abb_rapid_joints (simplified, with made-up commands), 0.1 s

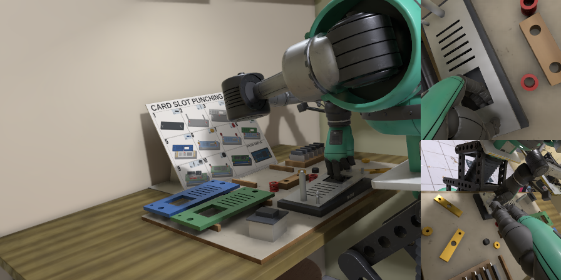R joints 96 56 -86 60 120 -115 -119, 475 -389 1004, -1 0 -100, -65 76 1, 30, tips 56 104 74, 27 143 97, 5 153 102, -18 142 101, -40 123 85. L joints 81 -2 -96 98 77 -87 -158, 302 -173 856, 9 -59 -80, 18 -79 59, 14, tips 17 -42 121, 23 -72 126, 6 -70 125, -10 -43 56, -22 -42 51. Torso joints 259. Base. Camera -255 831 1178, 72 -67 -18, -69 -72 -9
T_ROB_R: MoveAbsJ [96.2,56.1,-86.0,59.5,119.7,-115.0,-119.1], v10, fine, tool0;
T_ROB_R: g_MoveTo 29.6;
T_ROB_R: Set_thumb [56.1,103.7,74.2];
T_ROB_R: Set_index [26.7,143.2,96.5];
T_ROB_R: Set_middle [4.5,153.2,101.7];
T_ROB_R: Set_ring [-17.5,141.8,101.5];
T_ROB_R: Set_little [-40.0,123.1,85.1];
T_ROB_L: MoveAbsJ [81.5,-1.6,-95.9,98.1,76.6,-86.5,-158.1], v10, fine, tool0;
T_ROB_L: g_MoveTo 14.1;
T_ROB_L: Set_thumb [16.7,-41.7,121.0];
T_ROB_L: Set_index [23.0,-71.6,125.5];
T_ROB_L: Set_middle [6.1,-70.1,124.9];
T_ROB_L: Set_ring [-10.3,-43.0,56.1];
T_ROB_L: Set_little [-22.3,-42.1,50.9];
Set_torso [259.2];
Set_base [0.0,0.0,0.0];

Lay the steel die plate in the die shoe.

T_ROB_R: MoveAbsJ [96.1,56.1,-86.0,59.5,119.6,-114.9,-119.1], v10, fine, tool0;
T_ROB_R: g_MoveTo 30.1;
T_ROB_R: Set_thumb [55.9,103.7,74.2];
T_ROB_R: Set_index [26.8,143.2,96.5];
T_ROB_R: Set_ring [-17.2,144.6,97.7];
T_ROB_R: Set_little [-39.4,122.8,85.4];
T_ROB_L: MoveAbsJ [79.8,-1.8,-94.2,97.5,75.9,-89.8,-158.7], v80, fine, tool0;
T_ROB_L: g_MoveTo 27.0;
T_ROB_L: Set_thumb [16.2,-31.8,122.5];
T_ROB_L: Set_index [23.0,-76.2,125.5];
T_ROB_L: Set_middle [6.1,-74.1,125.0];
T_ROB_L: Set_ring [-10.3,-42.0,57.6];
T_ROB_L: Set_little [-22.3,-41.1,51.9];
